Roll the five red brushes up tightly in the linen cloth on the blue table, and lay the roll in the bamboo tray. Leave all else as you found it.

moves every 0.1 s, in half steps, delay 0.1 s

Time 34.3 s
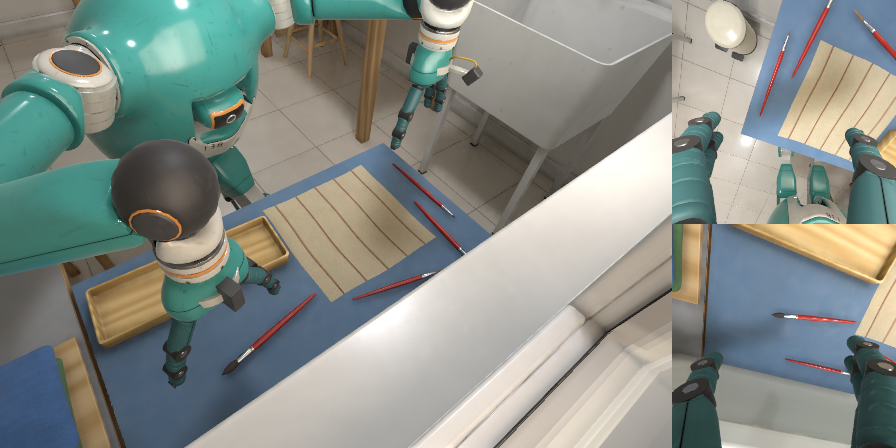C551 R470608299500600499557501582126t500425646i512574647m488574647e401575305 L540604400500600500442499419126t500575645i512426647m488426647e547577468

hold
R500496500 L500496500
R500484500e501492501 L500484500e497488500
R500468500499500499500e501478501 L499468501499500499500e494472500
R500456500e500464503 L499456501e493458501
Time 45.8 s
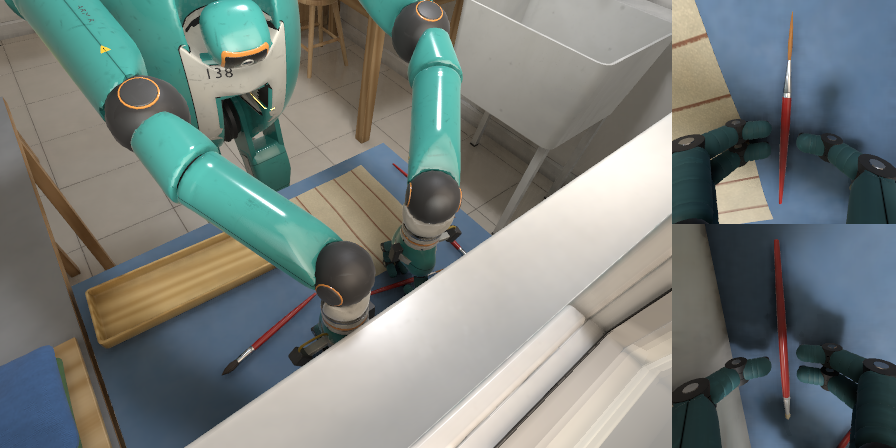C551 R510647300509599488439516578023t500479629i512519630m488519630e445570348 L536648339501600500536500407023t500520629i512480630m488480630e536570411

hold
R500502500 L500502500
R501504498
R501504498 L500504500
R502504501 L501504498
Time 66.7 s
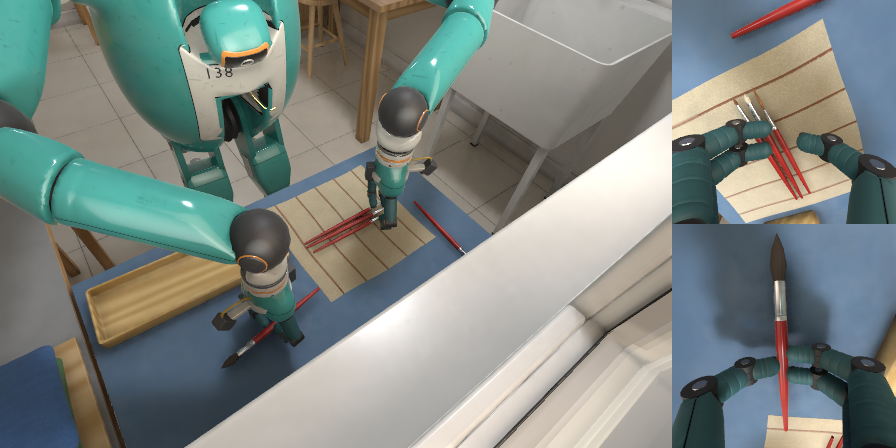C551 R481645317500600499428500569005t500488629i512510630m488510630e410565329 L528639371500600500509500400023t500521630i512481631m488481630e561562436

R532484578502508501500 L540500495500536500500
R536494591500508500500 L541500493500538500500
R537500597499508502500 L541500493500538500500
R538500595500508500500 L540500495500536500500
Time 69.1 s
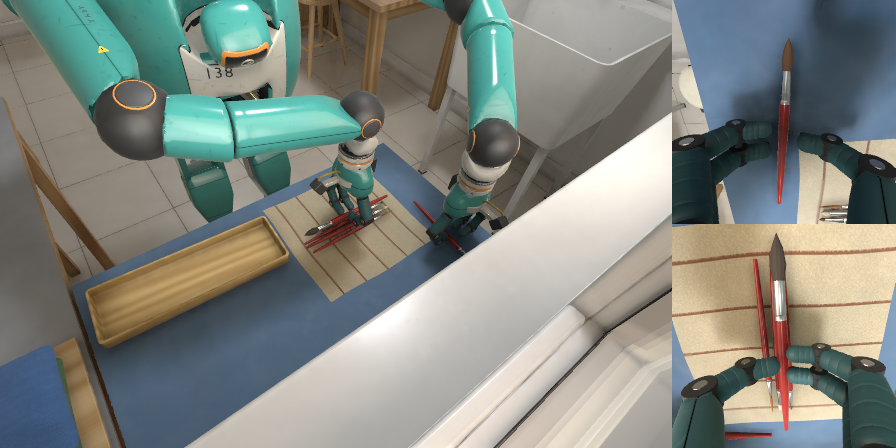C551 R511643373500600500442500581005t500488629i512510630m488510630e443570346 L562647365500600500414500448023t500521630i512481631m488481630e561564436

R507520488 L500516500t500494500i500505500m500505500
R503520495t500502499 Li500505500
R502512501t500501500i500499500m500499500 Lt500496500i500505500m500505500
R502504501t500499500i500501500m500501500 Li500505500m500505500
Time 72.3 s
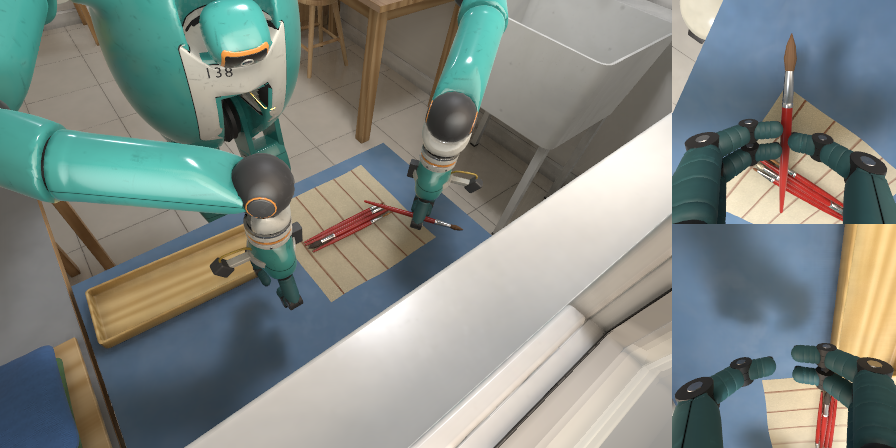C551 R481635327500600500442500582014t500484629i512515630m488515630e408561328 L544639371501600500468500405005t500513630i512491631m488491630e563560440

L452500516500462500500
L450500515500464500500
L450500515500464500500
L452500516499464502500
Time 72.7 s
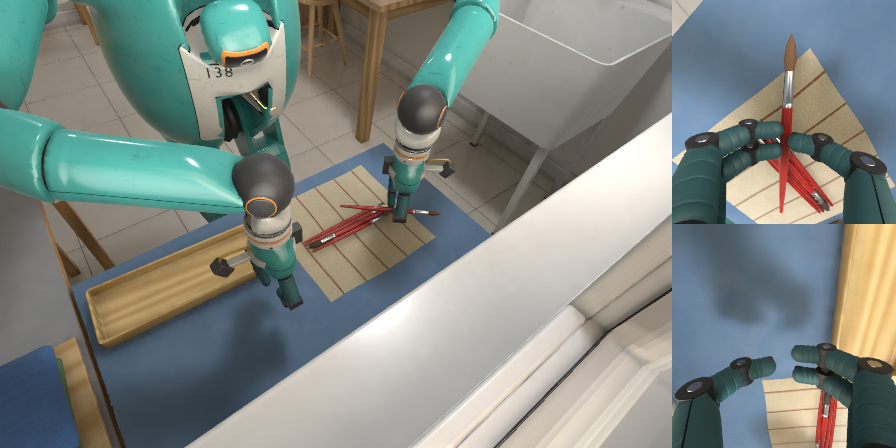C551 R481634327500600500442500582014t500484629i512515630m488515630e408561328 L534639375501600499495500400005t500513630i512491631m488491630e563561440

L452500516499464502500
L452500516502462501500
L453500515502462501500
L450500515500462500500
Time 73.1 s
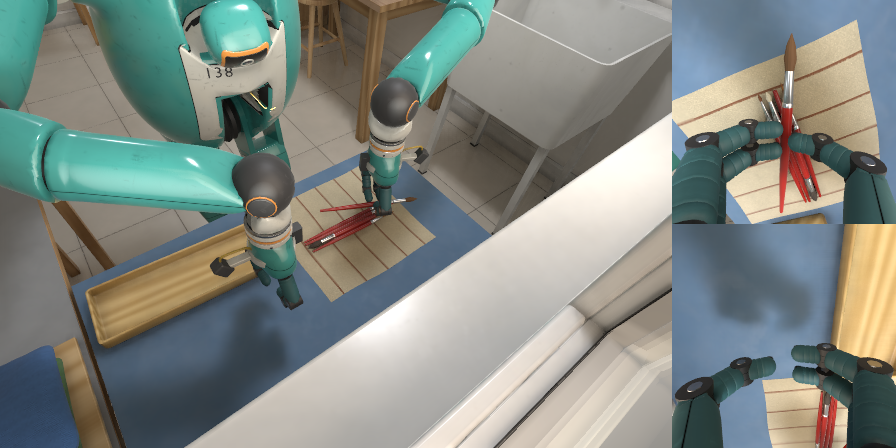C551 R481634327500600500442500582014t500484629i512515630m488515630e408561328 L523639378500600500523500403005t500513630i512491631m488491630e563563440

L452502516500464500500
L452506516500464500500
L455510514500466500500e490514485
L462512511500470500500e491514488
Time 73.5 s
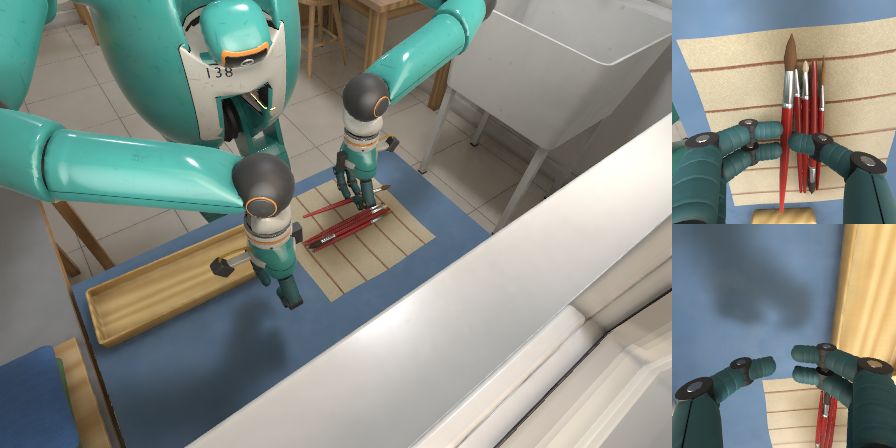C551 R481634327500600500442500582014t500484629i512515630m488515630e408561328 L513640382501600500548499412005t500513630i512491631m488491630e561566437

L475508507499482502500e494510494
hold
hold
hold
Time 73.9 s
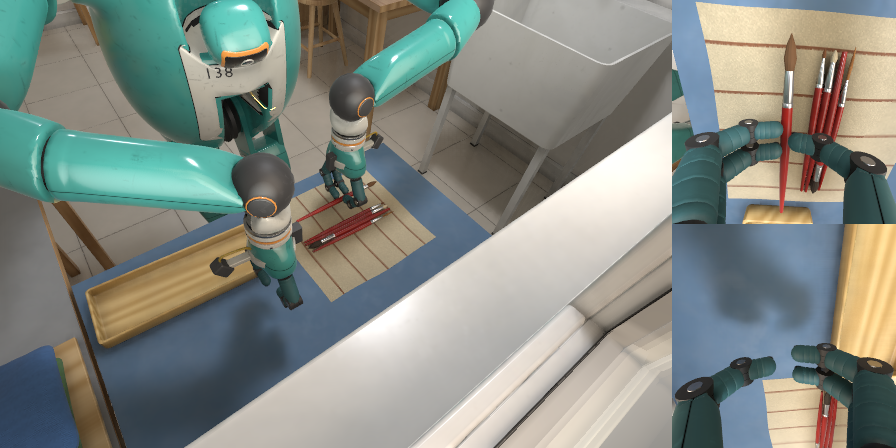C551 R481634327500600500442500582014t500484629i512515630m488515630e408561328 L509642383500600499557499418005t500513630i512491631m488491630e559568436

L510502487
L520502472500502500500
L524502465500504500500
L524502465500504500500
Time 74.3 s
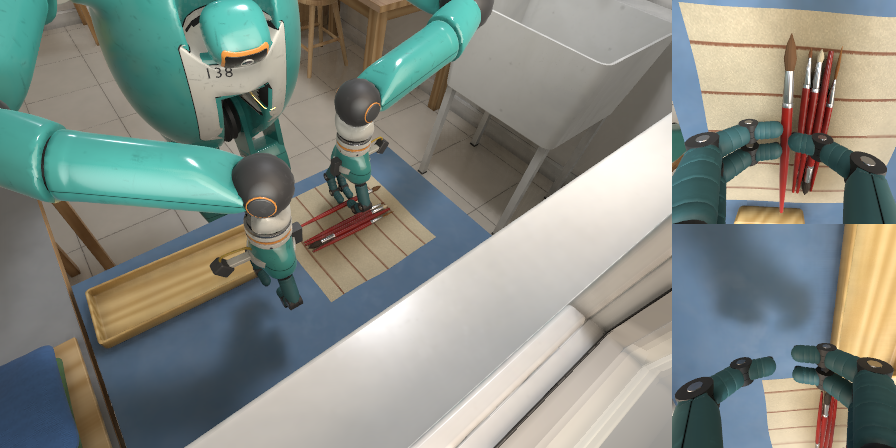C551 R481634327500600500442500582014t500484629i512515630m488515630e408561328 L511642379500600499556499417005t500513630i512491631m488491630e559568435

L521506471500504500500
L516512479
L509518489
L503520495i500502499m500502499
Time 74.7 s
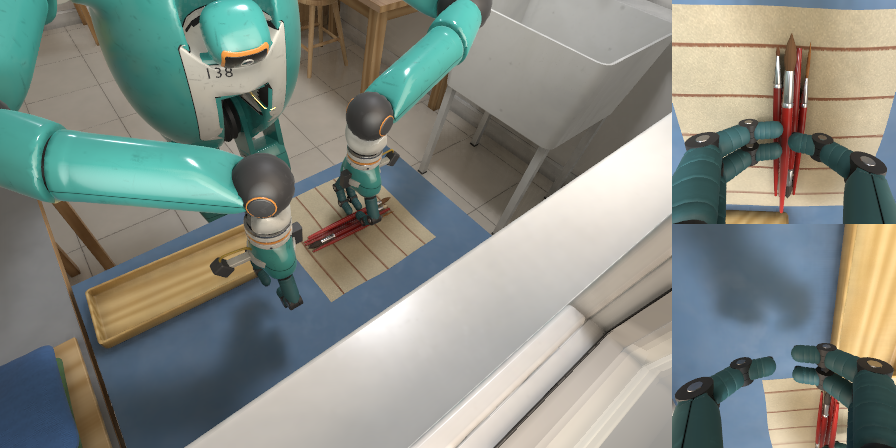C551 R481634327500600500442500582014t500484629i512515630m488515630e408561328 L515643374500600500554500416005t500513630i512491631m488491630e558568433

L500512500t500499500i500501500m500501500
Lt500501500i500499500m500499500
Lt500503500i500498500m500498500
Lt500504500i500496500m500496500
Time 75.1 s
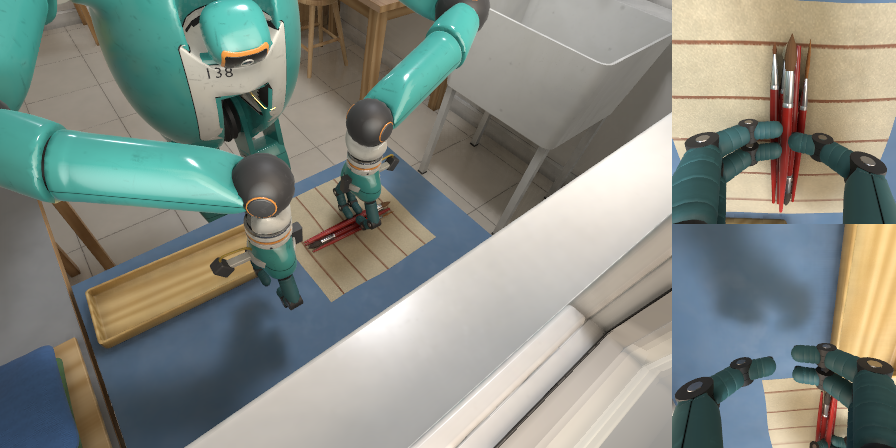C551 R481634327500600500442500582014t500484629i512515630m488515630e408561328 L515646374500600500554500416005t500513630i512490631m488491631e557569433

Li500494500m500494500
hold
Li500497500
hold
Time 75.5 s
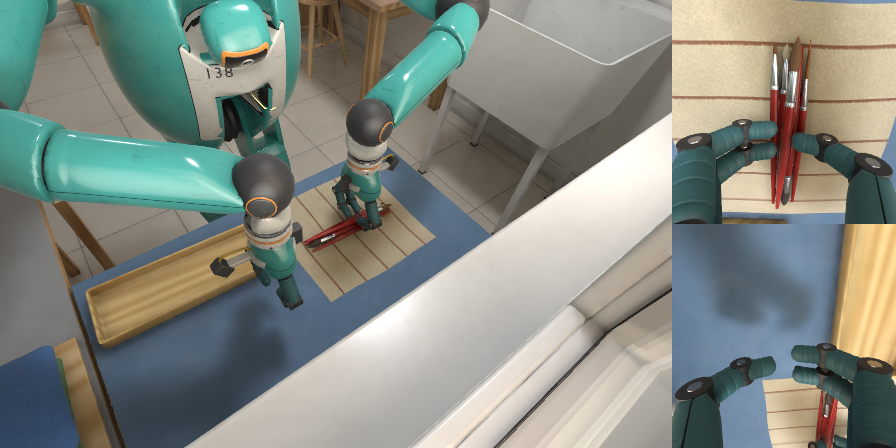C551 R481634327500600500442500582014t500484629i512515630m488515630e408561328 L515646374500600499555500416014t500516630i512485631m488485631e557569433

hold
hold
hold
hold
hold
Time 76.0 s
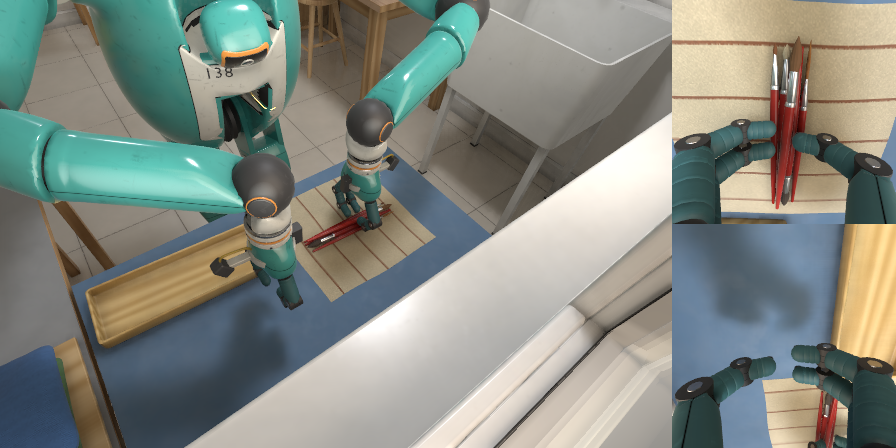C551 R481634327500600500442500582014t500484629i512515630m488515630e408561328 L515646374500600499555500416015t500517630i512485631m488484631e557569433

L500496500
L501478498
L501458498
L500450500
L498456499
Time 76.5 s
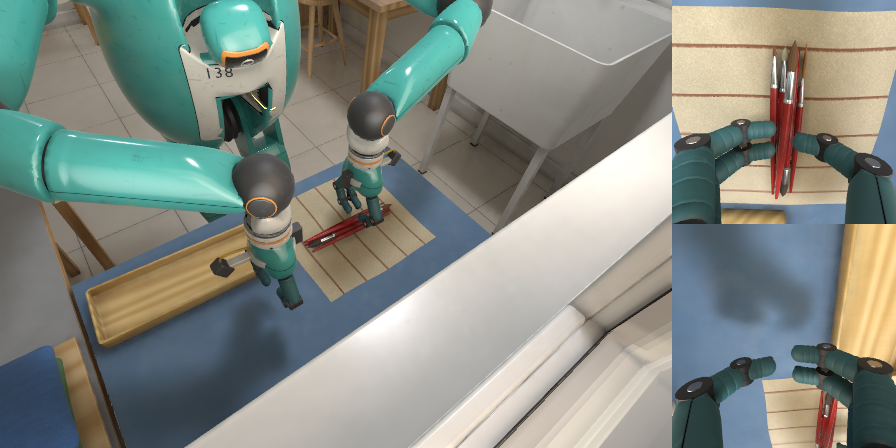C551 R481634327500600500442500582014t500484629i512515630m488515630e408561328 L516641373500600499555499416015t500517630i512485631m488484631e558567433

L500474500
L500490500
hold
hold
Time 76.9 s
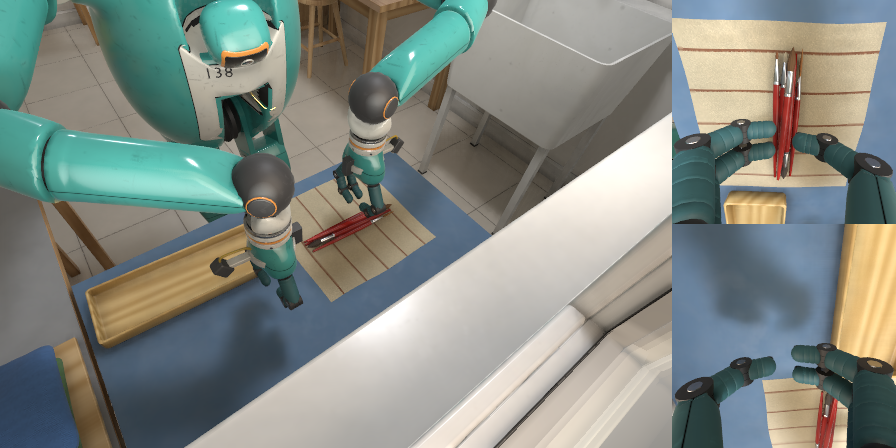C551 R481635327500600500442500582014t500484629i512515630m488515630e408561328 L516635374500600499555500416015t500517630i512485631m488484631e559564433

Lt500502502i500498502m500498502
Lt500514511i500486511m500486511
Lt500535518i500464518m500465518
Lt500547514i500452514m500452514
Lt500542506i500456505m500456505
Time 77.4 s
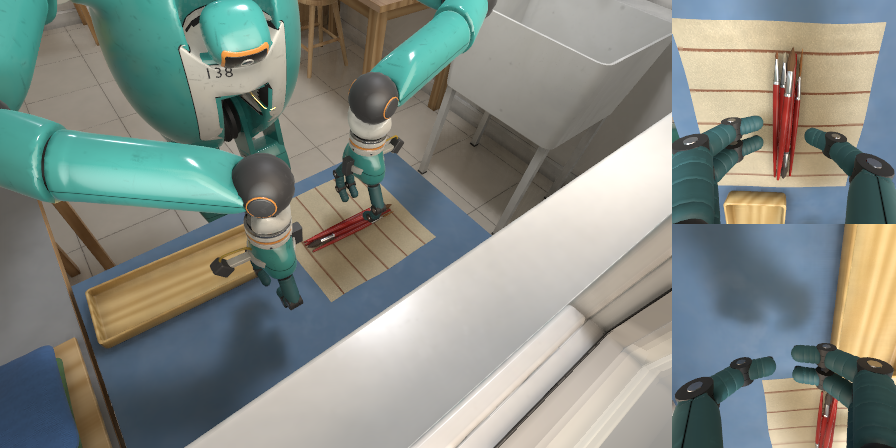C551 R481634327500600500442500582014t500484629i512515630m488515630e408561328 L516635374500600499554500416059t500538645i512462646m488463646e559564433

Lt500528499
Lt500514497i500487497m500487497
Li500495499m500495499
hold
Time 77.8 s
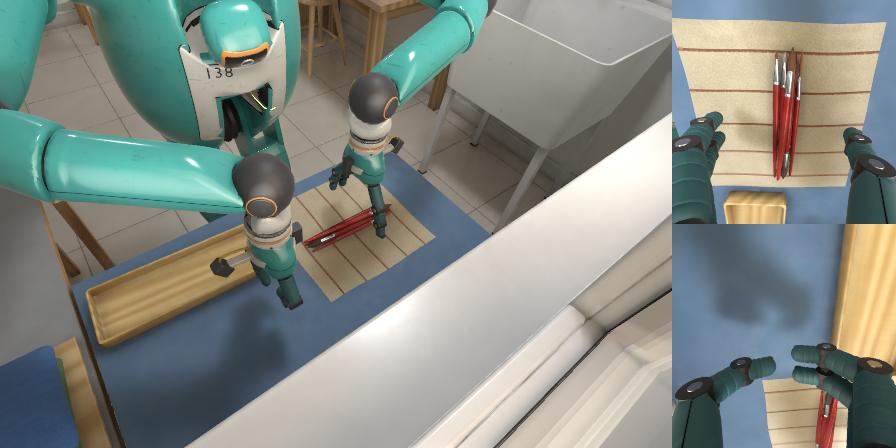C551 R481634327500600500442500582014t500484629i512515630m488515630e408561328 L516635374500600500554500416126t500574646i512427647m488427647e559564433

Rt500497503i500503503m500503503
Rt500488511i500515512m500515512
Rt500464518i500536518m500536518
Rt500453515i500548514m500548514
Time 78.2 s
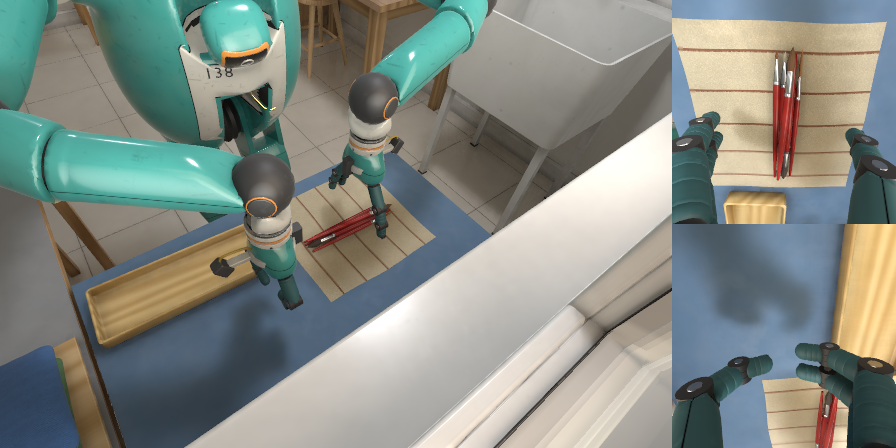C551 R481634327500600500442500582029t500477636i512523638m488523638e408561328 L515635374500600500554500416126t500575645i512425647m488426647e559564433

Rt500457506i500544505m500543505
Rt500472498
Ri500513498m500512498
Rt500494498m500505498
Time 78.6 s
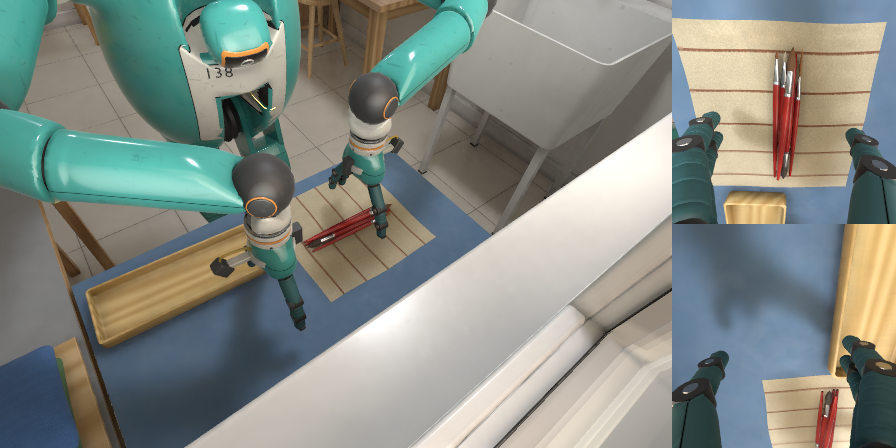C551 R481634327500600500442500582126t500428647i512571648m488571648e408561328 L515635374500600500554500416126t500575645i512425647m488426647e559564433

Rm500502499
R503500502t500508500i500491500m500492500 L503500499t500491501i500509500m500509500
R509502505t500512500i500487500m500489500 L511500497t500487501i500513500m500512500
R517502507t500512499m500489499 L521502496t500488500m500511499
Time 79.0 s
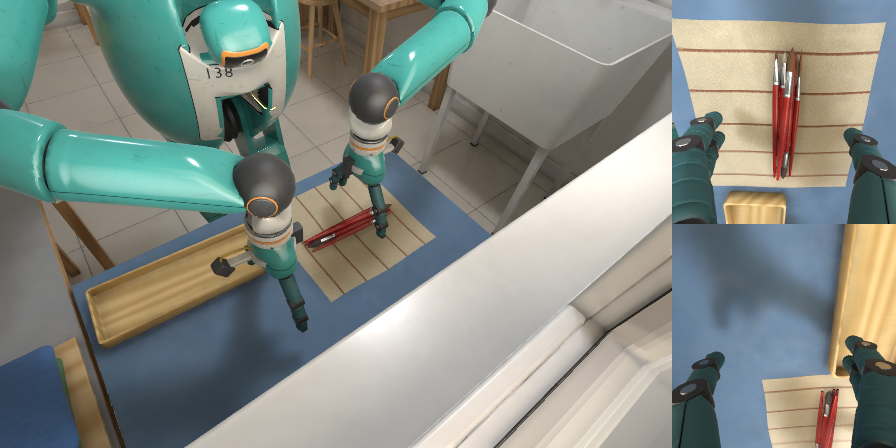C551 R482635327500600500442500582122t500430646i512569648m488569647e408562328 L516635373500600500554500416123t500571646i512431648m488431647e559564433

R524504511t500509499i500491499m500490499 L526502494t500491499i500510499m500510499
R531504515t500507499i500490499m500490499 L533502491500498500500t500494499i500510499m500511499
R534504517t500506500i500490499m500488500 L540502490t500495500i500511500m500512500
R538506519t500505500i500489500m500488500 L547502490t500494500i500512500m500513500
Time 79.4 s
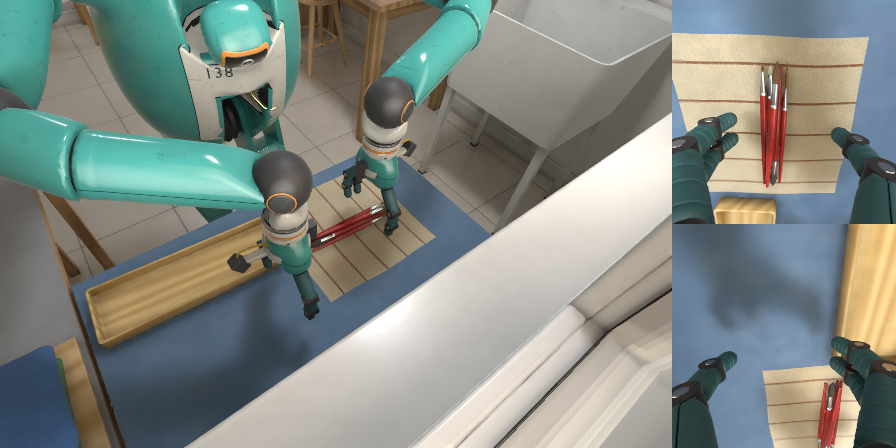C551 R487635330500600500442500582097t500442645i512555647m488556646e413562329 L522636372500600500555500417097t500559646i512445647m488445646e560563435

R540506523t500506500i500488500m500487500 L550502489501498498500t500493500i500512500m500513500
R542506524t500507500i500487500m500488500 L550504489t500492500i500512500m500512500
R541506521t500508500i500488500m500488500 L548502488500498500500t500492500i500512500m500512500
R539506520t500509500i500488500m500488500 L545502489t500491500i500512500m500512500
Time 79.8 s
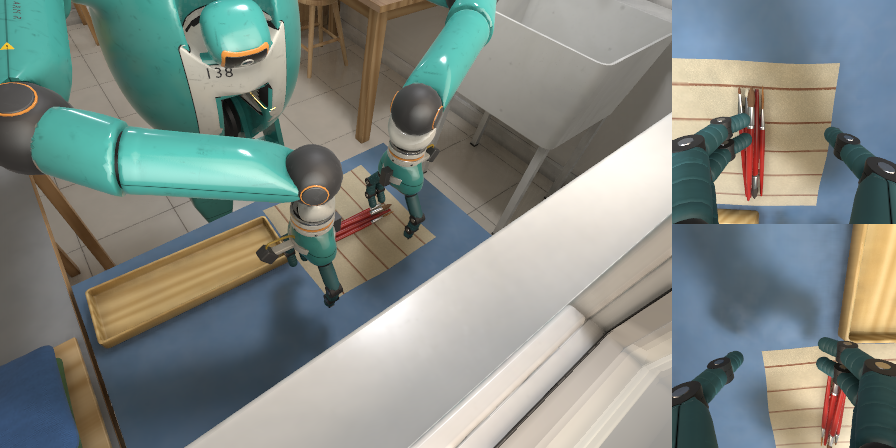C551 R496637334500600500442500582075t500449645i512542646m488541646e421564332 L533636369501600500556500417075t500551646i512458647m488459646e561562436

R536506518t500509500i500488500m500488500 L543502490500498500500t500491500i500512500m500512500
R531504515t500509500i500488500m500488500 L537504491t500491500i500512500m500512500
R525504512t500510500i500488500m500489500 L529502493t500490500i500512500m500511500
R521502512t500512500i500495500m500495500 L524502495t500488500i500505500m500505500
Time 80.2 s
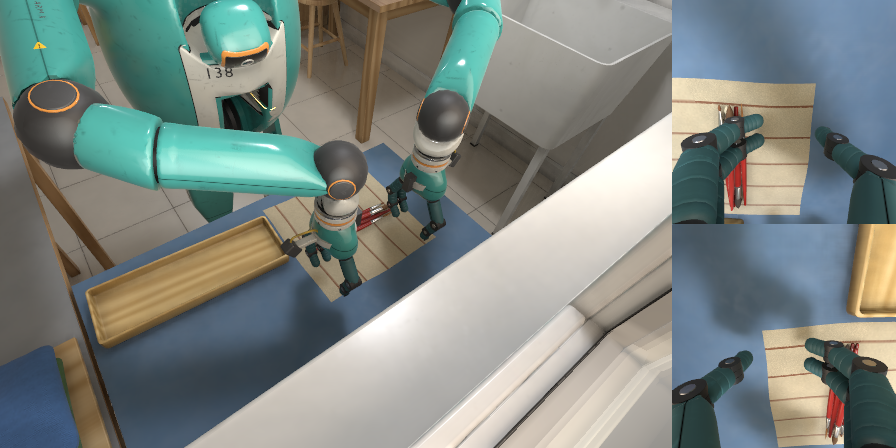C551 R503638338500600500442500582051t500459645i512528647m488527647e429565336 L541637367500600500557500418051t500541646i512472647m488473646e562562437

R514502508t500512500i500495500m500495500 L518502496t500488500i500505500m500504500
R509500505t500512500i500497500 L510500499t500488500
R504500500t500501500i500498500m500498500 L503500499t500498500m500502500
Rt500503499i500494499m500495499 Lt500496499i500505499m500505499
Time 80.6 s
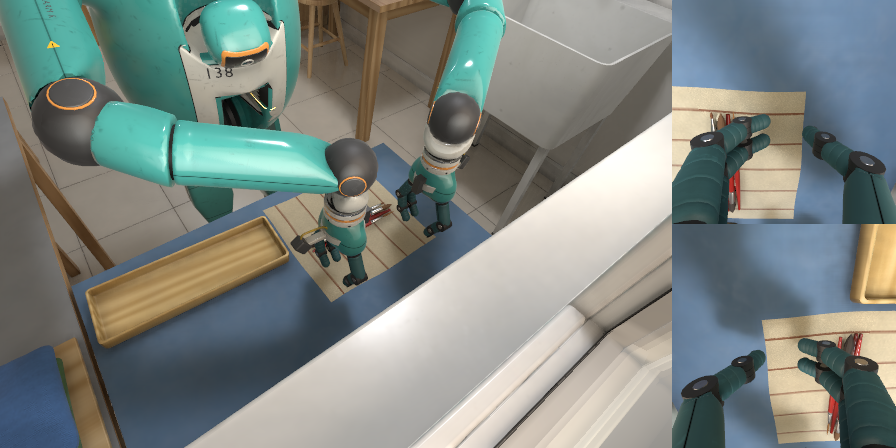C551 R506638340500600500442500582032t500473645i512522647m488522647e433565338 L545637367500600500557500418031t500527646i512478647m488478646e562562438

Rt500502500i500499500m500499500 Li500501500m500501500
Rt500506499i500497499m500497499 Lt500493498i500503499m500502499
Rt500503500i500502500m500502500 Lt500497500i500498500m500498500
R501510498t500501500i500499500m500499500 L501510498500498500500i500501500m500501500
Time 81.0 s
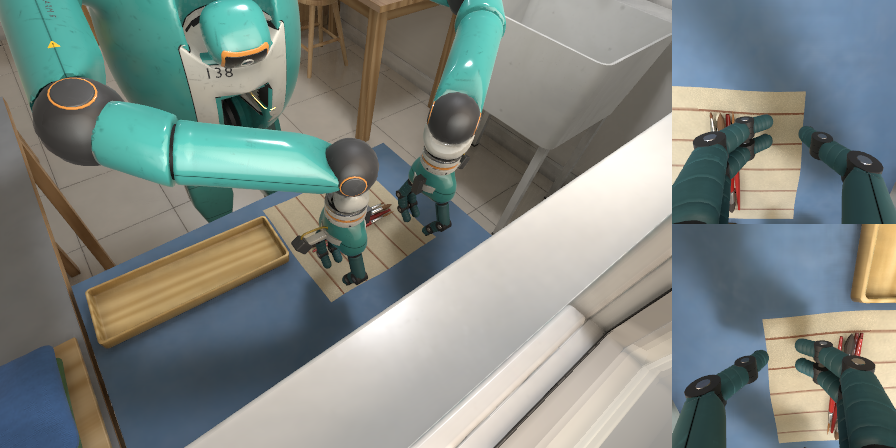C551 R506638340500600500442500582026t500476645i512519646m488519646e433565338 L545637367500600500557500418025t500523644i512481646m488481646e562562438

R504528497t500504499i500497499m500497499 L504528497t500496499i500503499m500504499
R505540498t500500501i500500501m500501500 L503540499t500500501i500500501m500500501
R503538499t500503500i500498500m500499500 L503538499i500498501m500498501
R500526500t500500501i500503501m500503501 L501526498500500500500i500497501
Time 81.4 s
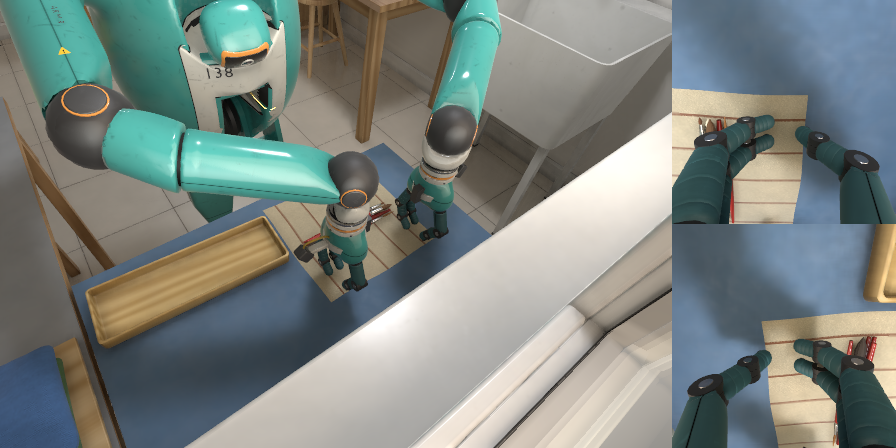C551 R507644339500600500442500582024t500478645i512519646m488518646e434568339 L545643366500600500558500418022t500521645i512481646m488482646e561565437

R500512500 L500512500
hold
hold
hold
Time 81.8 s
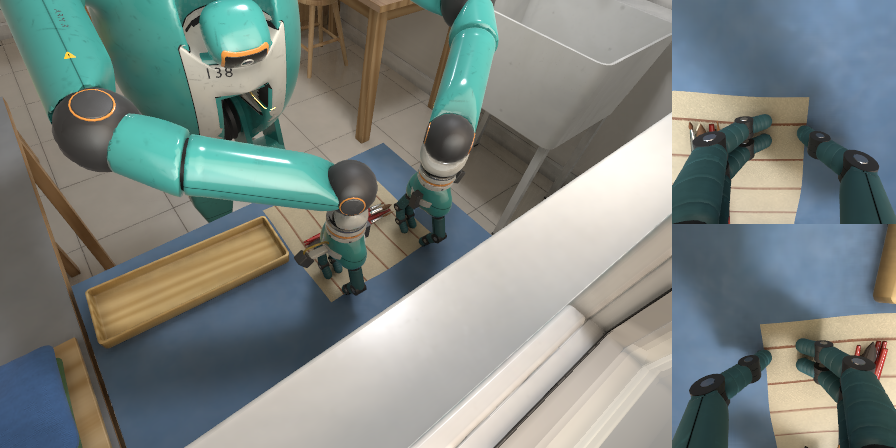C551 R507646339500600500442500582025t500478645i512520647m488520646e434570340 L545645366500600500558500418026t500523646i512479647m488480647e560567436

hold
hold
R500502500
R500504500 L500504500
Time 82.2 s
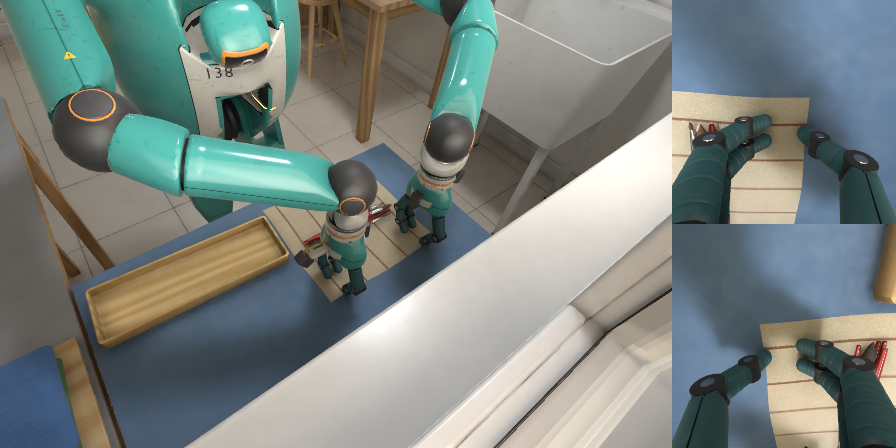C551 R507646339500600500442500582025t500478646i512521647m488521646e434570340 L545645366500600500558500418026t500523646i512479647m488479647e560567436

R500506500 L500506500
R500506500 L500506500
R499506502t500505500i500495500m500495500 L499508502t500494500i500506500m500505500
R498508503 L498506503
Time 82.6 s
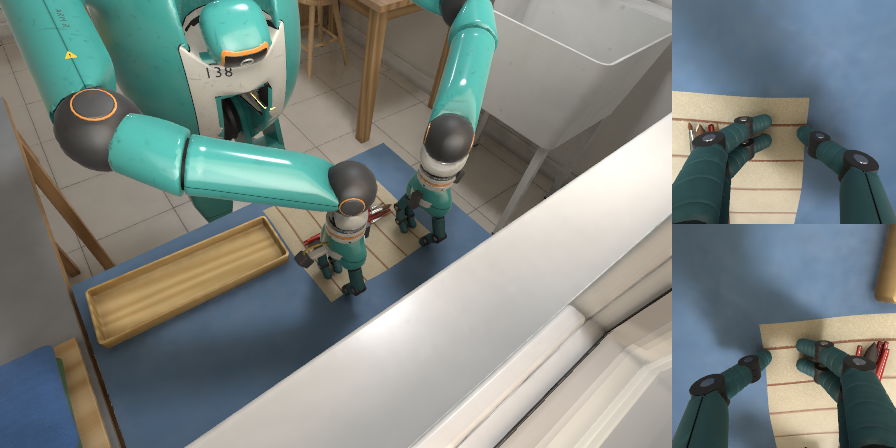C551 R507647339500600500442500582025t500478646i512521646m488520646e435570340 L545645366500600500558500418026t500522646i512479647m488479647e560567436

R495508504 L497506505m500505500
R494506506t500506500i500495500m500495500 L497506505t500494500i500506500m500505500
R493506508i500495500m500495500 L496506507t500494500i500506500m500505500
R493506508t500507499i500495500m500495500 L496506507t500494500i500506500m500505500
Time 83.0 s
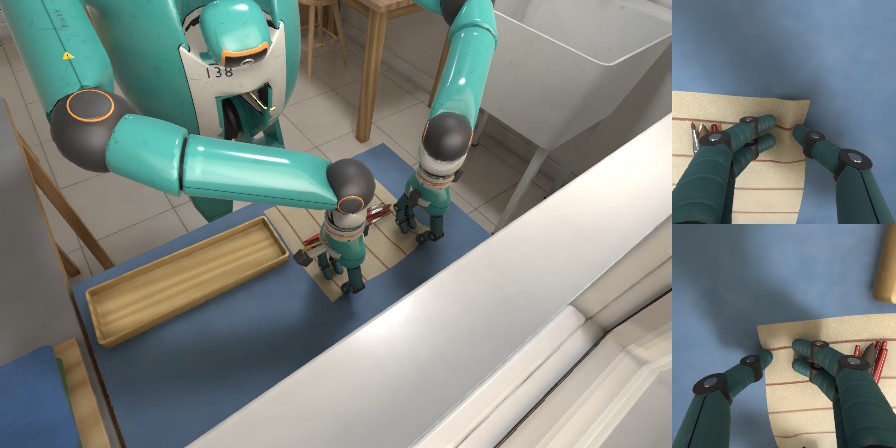C551 R507647340501600499442501582018t500480646i512516647m488515647e434570340 L545645367500600500558500418015t500517646i512485647m488485647e560567437

R492506509t500508499i500495500m500495500 L495504509t500493500i500506500m500506500
R492506509t500508499i500495500m500495500 L495504509t500493499i500506499m500506499
R493506508t500507499i500495500m500495500 L495504509t500493499i500506500m500506500
R493506508t500507499i500495500m500495500 L496504507t500493499i500506500m500505500
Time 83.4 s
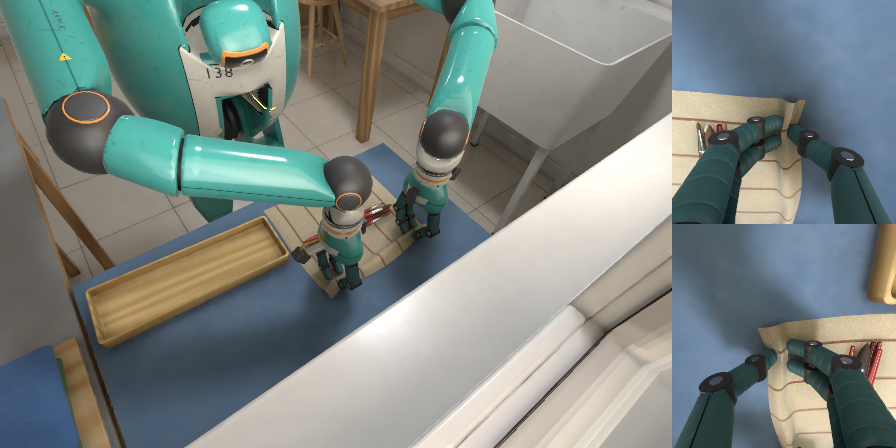C551 R506647341501600499442501582008t500485646i512510647m488509647e433570339 L544645368500600500558500418003t500511646i512491647m488491647e561567438

Rt500507499i500495500m500495500 Lt500494499i500505500m500505500
Rt500507499i500495500m500495500 Lt500499499i500506499m500506499
Rt500506500i500495500m500495500 L499506502i500506499m500506499
Rt500506500i500495500m500495500 Lt500495498i500504498m500503499
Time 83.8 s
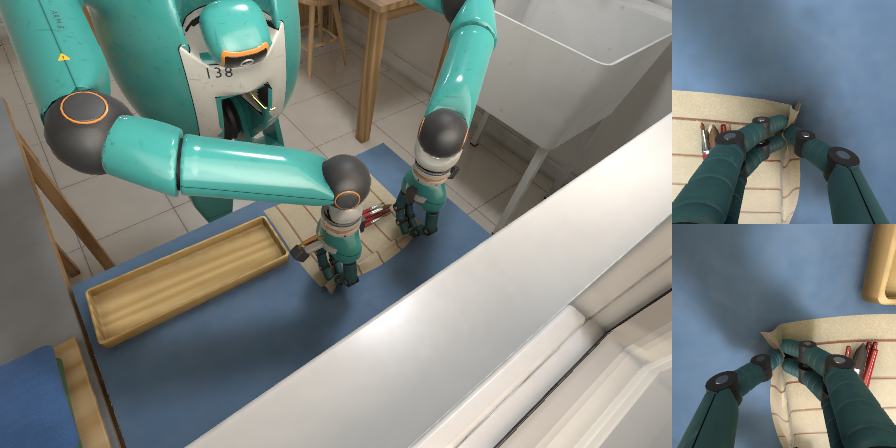C551 R505647342501600499442501582000t500490646i512505647m488505647e433570339 L543645369500600500558500419000t500508646i512495647m488495647e561567438

Rt500506500 Lt500490496i500506497m500505497
Rt500507499 Lt500486495i500508496m500507496
Rt500507497i500494498m500494498 Lt500487494
Rt500511495i500490496m500490496
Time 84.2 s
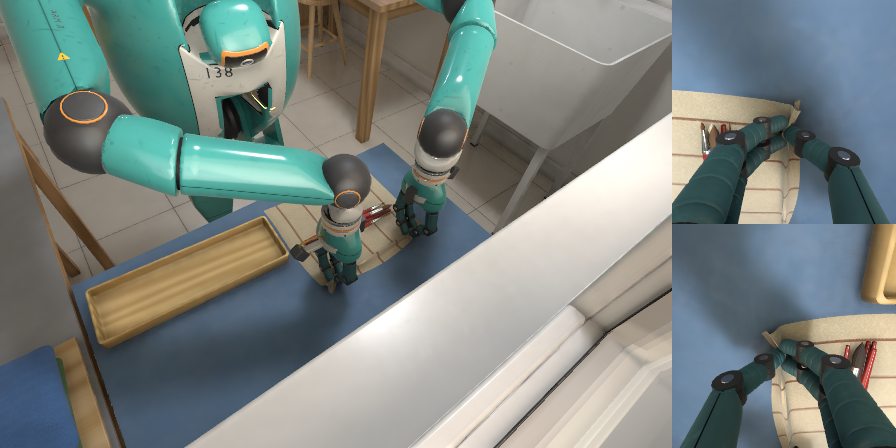C551 R505646342501600500442501582000t500492647i512504648m488504648e433570339 L543645369500600500558500419000t500508646i512496647m488496647e561567438

Rt500515492i500487494m500488494
Rm500488494
hold
R497506501i500489495
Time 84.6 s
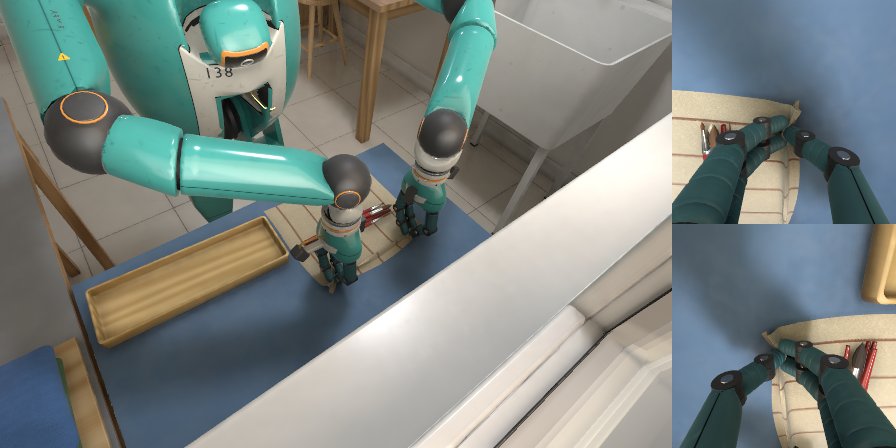C551 R505647342501600500442501582000t500493647i512503648m488503648e433570339 L543645369500600500558500419000t500508646i512496647m488496647e561567438

hold
hold
hold
hold
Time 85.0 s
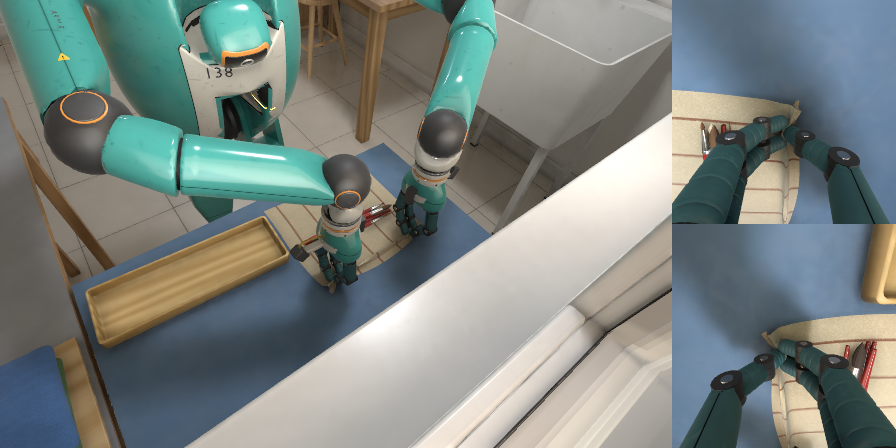C551 R505647342501600500442501582000t500493647i512502648m488503648e433570339 L543645369500600500558500419000t500508646i512496647m488496647e561567438

R494490506501502503500 L498488508i500509496
R489474512 L492472514
R487464515 L490462517
R483466522 L485466523
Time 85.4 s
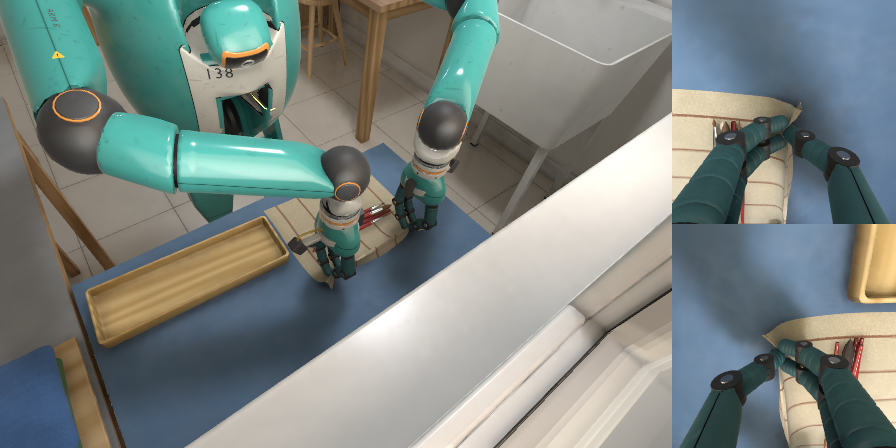C551 R504643343500600500443500582000t500493647i512502648m488503648e432569338 L542641370500600500558500418000t500508646i512496647m488496647e562565440

R481472526502500501500 L483472527
R481474526 L483474527
R480476528 L482476529
R479480529 L481478530
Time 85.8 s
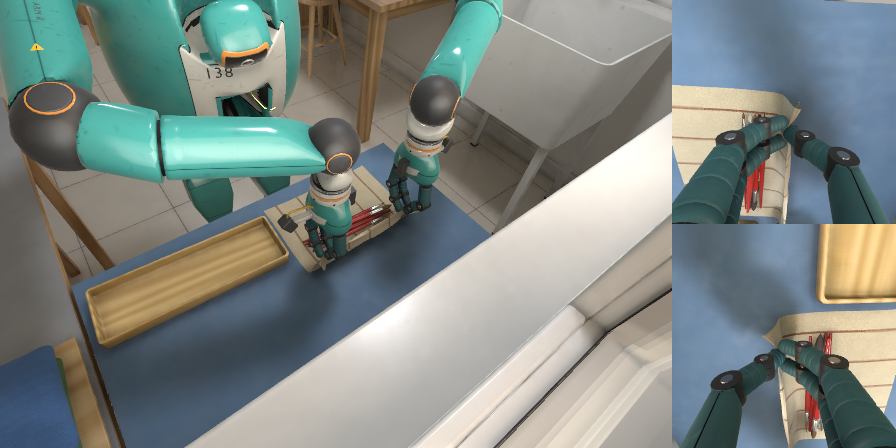C551 R500636349500600500443500582000t500493647i512502648m488503648e428565335 L538635376500600500558500418000t500508646i512496647m488496647e565562443

R479492529 L481490530
R480504528 L482504529
R481514526 L481516526
R482518524 L481518526
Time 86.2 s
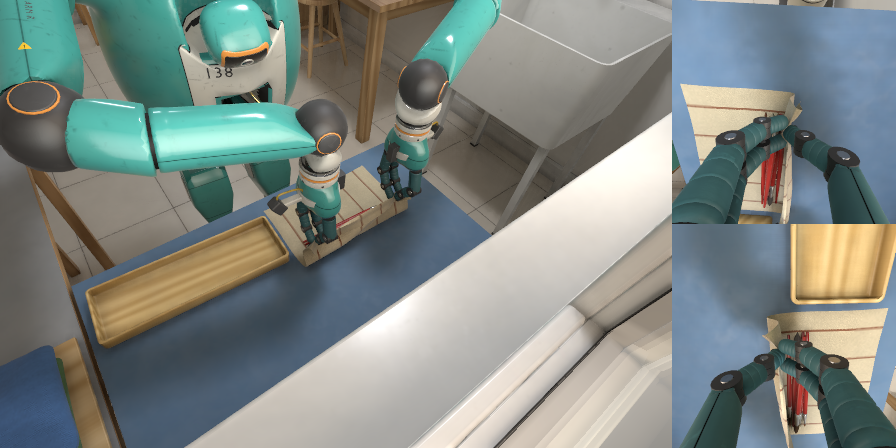C551 R496635355500600500443499582000t500493647i512502648m488503648e425565334 L534634382500600500558500418000t500508646i512496647m488496647e566560447

R483520522 L484518525
R482518524 L484518525
R482518524 L484518525499502502500
R486518522 L486516522
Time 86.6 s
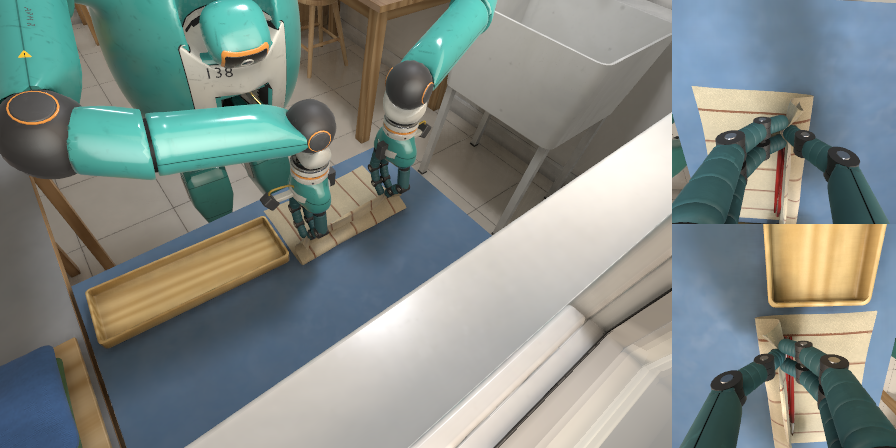C551 R492639361500600501443499582000t500493647i512502648m488503648e424567334 L530637388500600500558500418000t500508646i512496647m488496647e567562450

R492512514 L490510513500500500500
R497504505 L497506505
hold
hold
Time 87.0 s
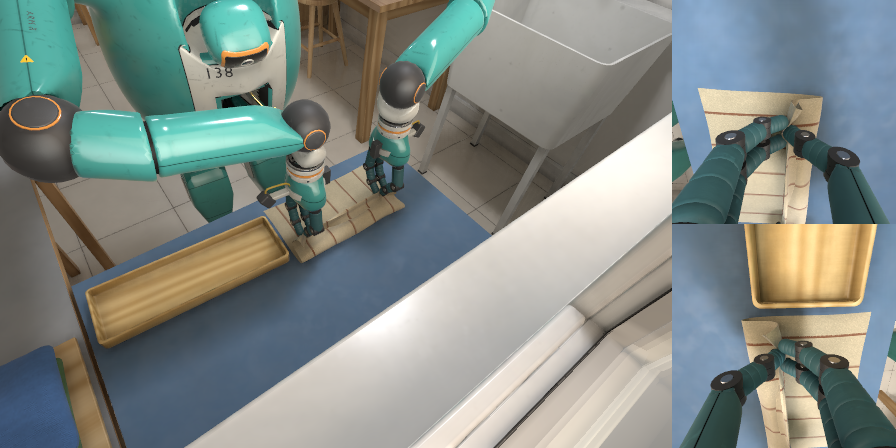C551 R490641363500600501443499582000t500493647i512502648m488503648e423569334 L529639390500600500557500418000t500508646i512496647m488496647e567563452

hold
hold
hold
hold
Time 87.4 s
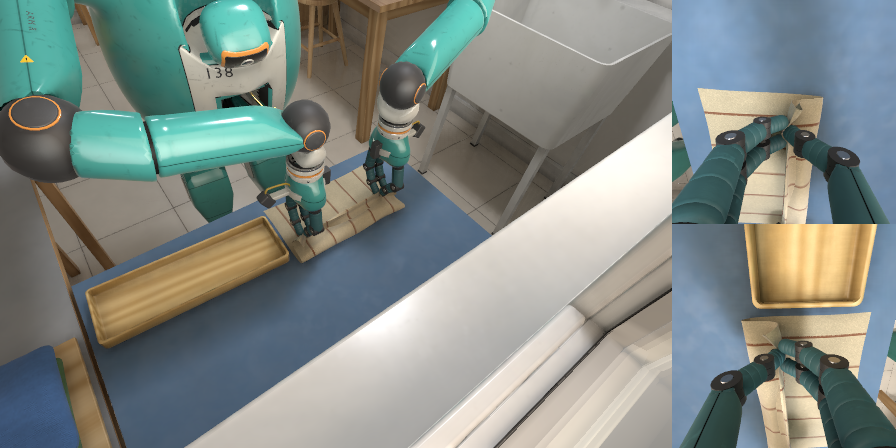C551 R490641363500600501443499582000t500493647i512502648m488503648e423569334 L529639390500600500557500418000t500508646i512496647m488496647e567563452

hold
hold
hold
hold
